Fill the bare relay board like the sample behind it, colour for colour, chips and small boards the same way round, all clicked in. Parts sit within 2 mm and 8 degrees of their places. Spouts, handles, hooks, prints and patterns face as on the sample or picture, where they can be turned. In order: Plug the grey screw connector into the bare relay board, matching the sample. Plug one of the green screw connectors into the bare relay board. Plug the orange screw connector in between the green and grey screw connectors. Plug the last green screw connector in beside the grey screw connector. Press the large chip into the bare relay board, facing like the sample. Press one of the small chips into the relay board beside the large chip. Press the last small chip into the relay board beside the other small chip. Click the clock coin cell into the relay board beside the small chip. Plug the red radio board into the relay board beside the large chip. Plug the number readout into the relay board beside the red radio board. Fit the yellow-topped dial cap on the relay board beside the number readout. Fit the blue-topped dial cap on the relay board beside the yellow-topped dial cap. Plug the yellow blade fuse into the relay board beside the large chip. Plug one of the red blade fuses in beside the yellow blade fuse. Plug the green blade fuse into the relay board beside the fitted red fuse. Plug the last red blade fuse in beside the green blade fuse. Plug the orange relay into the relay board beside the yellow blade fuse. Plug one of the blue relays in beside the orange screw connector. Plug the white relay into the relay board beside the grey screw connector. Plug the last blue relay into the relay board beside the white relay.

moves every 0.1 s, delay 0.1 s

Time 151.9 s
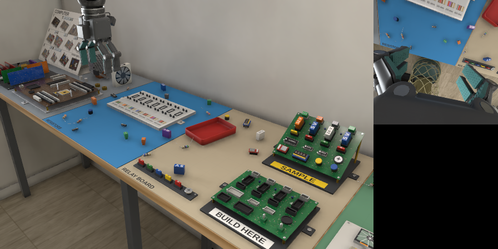C527 R436578491500600500572500431112e424443401

hold
B505500498
B517500493
B531500486
B543499480
B550499477
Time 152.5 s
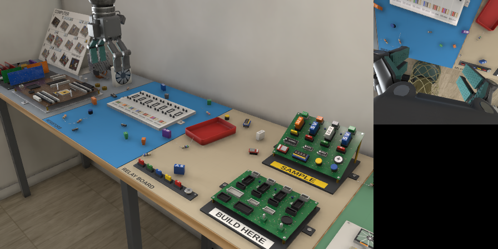C527 R449578496500600500569500428112e434443406

B552499478
B547499480
B537499484
B523500491
hold
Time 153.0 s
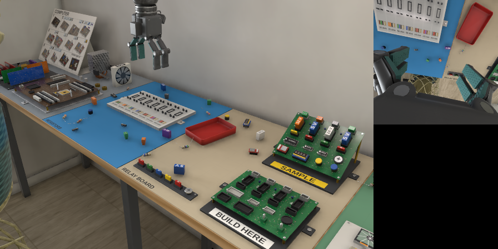C527 R473579503499600500564500423112e451443414

hold
hold
hold
hold
hold
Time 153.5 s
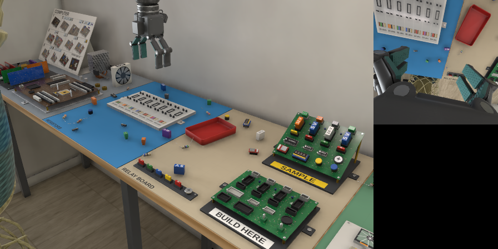C527 R473578503500600500564500423112e451443415

hold
R500501502
R501504506500499500500
R502508515500497500500
R503512526500496500460
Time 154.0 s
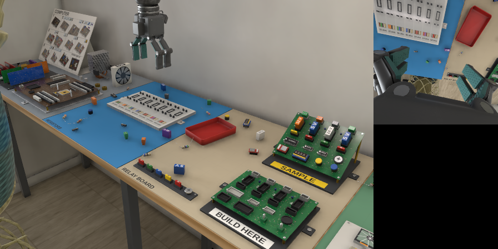C527 R473581508500600500567500425112e452445417

R505519537500495500460
R507523545500493500460
R507525548500492500460
R506525549501492500460
R506525550501492500500
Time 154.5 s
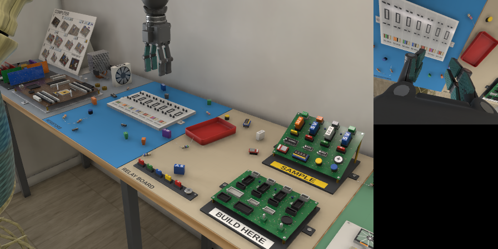C527 R477593533499600499576500435029e459460438

R507525550501492499500e512538537
R507525551501492499500
R507525550501492500500
R506525550501492500500
R507525550501492499500
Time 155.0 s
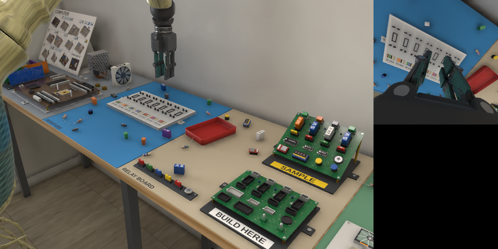C527 R482607560499600499585500447029e464484458

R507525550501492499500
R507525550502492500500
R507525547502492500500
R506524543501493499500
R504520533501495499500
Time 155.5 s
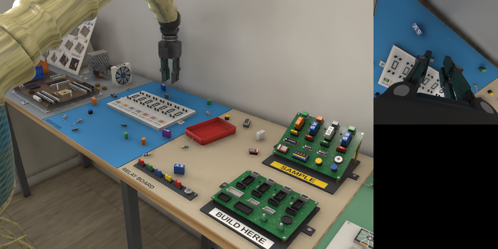C527 R486620585499600499592500460029e463514476

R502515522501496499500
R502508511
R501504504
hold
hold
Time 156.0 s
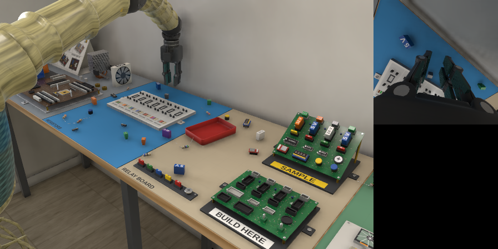C527 R486624590500600500593500462029e461523480

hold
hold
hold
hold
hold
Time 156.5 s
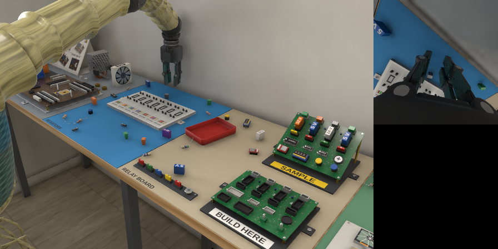C527 R486624590500600500593500462029e461523480

hold
R499500499
R499501498
R497502493
R495503488500501500500
R493505483
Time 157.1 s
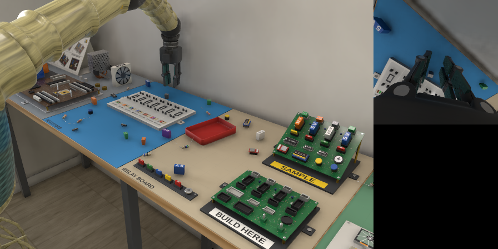C527 R485625586500600500592500461029e462520479

R492508481500501501500e508484490
R493510484e507490492
R496511489500501500500e503495496
R497509494
R498506497
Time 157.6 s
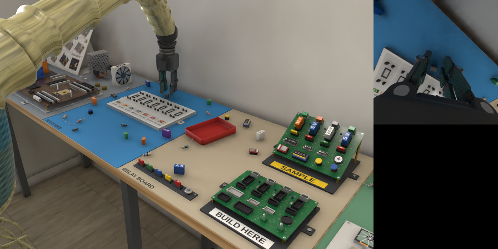C527 R482630580500600501592500460029e464514476

R499505499
R500503500
hold
R500500500500500500479
hold
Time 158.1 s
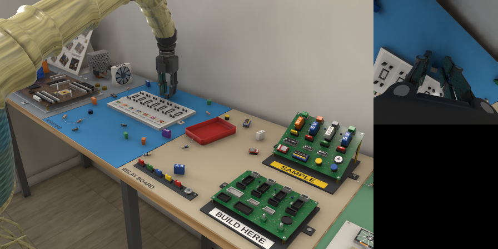C527 R482631579500600500592500460023e464515476

hold
hold
hold
hold
R499498500
R499496500
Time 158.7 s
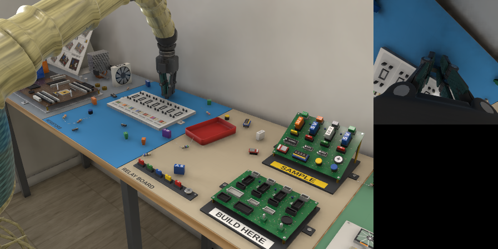C527 R482631579500600500592500460015e464515476

R500490499
R501483497
R504477492
R507476486499501500500
R513478476499502500500
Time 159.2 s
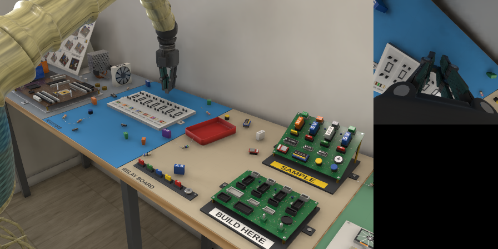C527 R484622576500600500591500460015e464507472

R519484466500502500500
R523488458500502501500e521471469
R525492452499503501500e523473467
R526494451499503500500e520474467
R526494451500503500500
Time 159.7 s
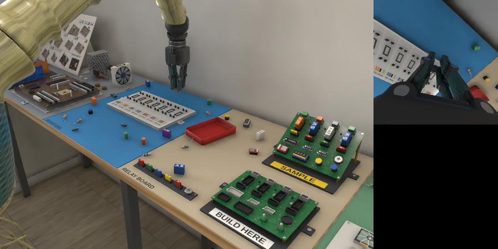C527 R496616553500600501589500455015e474491456

R526495451499503500500
R527495451499503500500
R527496451499503500500
R526496450499503500500
R526497450500504500500e516485465
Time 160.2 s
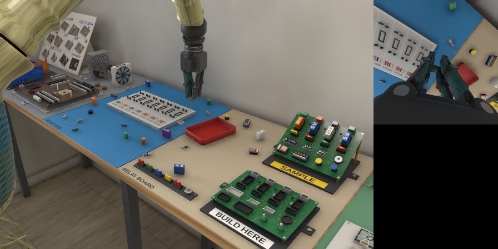C527 R510614525500600501587500450015e482479437

R526497451500504500500e517487464
R526498451499503500500e515489465
R527498450499503500500
R526499451499503500500
R527499451499503500500
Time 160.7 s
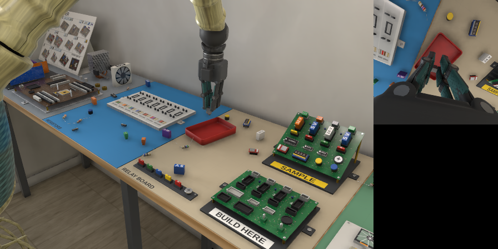C527 R525613495500600501583500444015e490473417

R527500450499503500500
R526501450500503500500e512495464
R526501451500503499500e511496463
R526501451499503499500
R526500451499503500500
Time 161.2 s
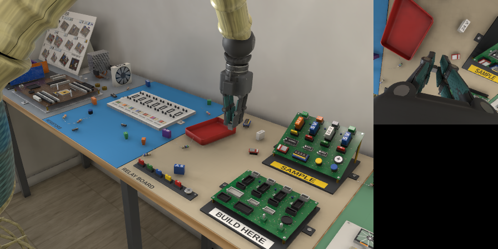C527 R540613467500600501580500439015e497470397

R526501451499503500500
R526501450500503500500
R526501451500503500500e508502462
R526502451499504500500e508504464
R526502451499504499500e506504466
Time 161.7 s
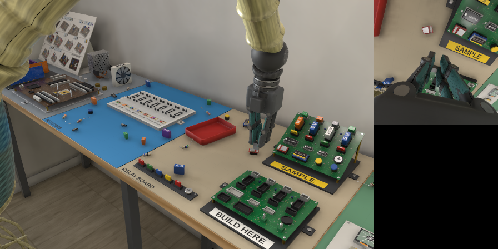C527 R553614443499600501576501435015e501471376

R525504452499503499500
R523506455499503500500
R520508463
R515510472500501500500
R509510482500501499500
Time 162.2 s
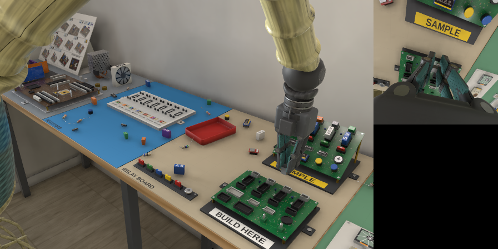C527 R564619420499600501573501432015e504475361

R504508491
R501504497
R500502500
hold
hold
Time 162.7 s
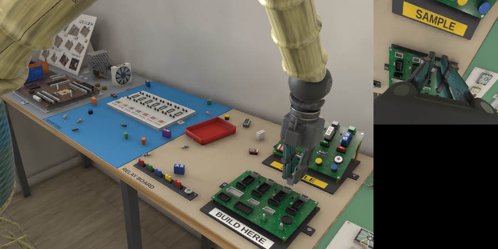C527 R565621418500600501573500431015e505476361

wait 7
R499499501
hold
hold
hold
R498502501500501500500
R497505501
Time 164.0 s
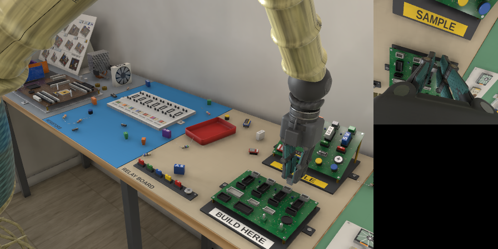C527 R565621418500600501572500431015e505476361

R497506500
R497505500
R498505500
R499504500e503504499
R499502499e502503498
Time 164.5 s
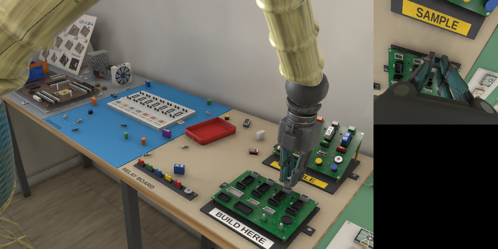C527 R564624418500600500572500431015e506477362

R499502499e501502499
R500503500e502502501
R501503502e502503502
R499503503e501502503
R497501502500500500500e500500501
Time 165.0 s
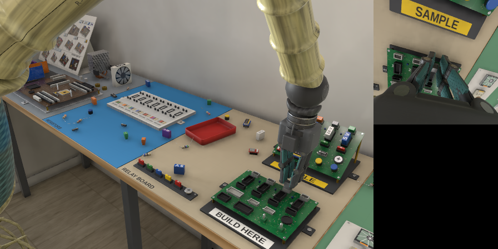C527 R564625418500600500572500431015e507478363

R498501501500498500500
R498502501500497500500
R499502501501498501500
R499501501501499501500
hold
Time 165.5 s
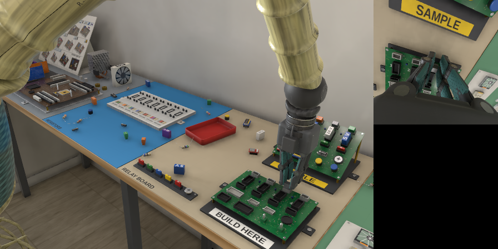C527 R564626418500600500574500433015e507478362

hold
R499508501500502500500
R499514501500504500500
R499516501501503500500
R499515501
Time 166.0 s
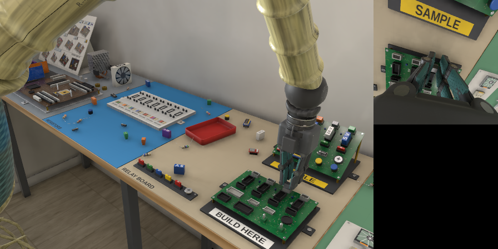C527 R564626418500600499573499431015e508479364

R499509501
R499502501
R499499501
R499497501
R499496501
